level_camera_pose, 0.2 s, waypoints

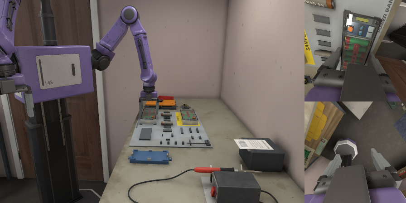R -418 210 588, 0 100 0, -70 0 -72, 94. L -20 394 1178, 0 100 0, -100 0 5, 83. Base. Camera 439, 0 27 96, 100 1 0
R396552397500600500430500428094 L495598544500600500400500505083 B500500500

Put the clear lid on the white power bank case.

L495599544500600500400500505080
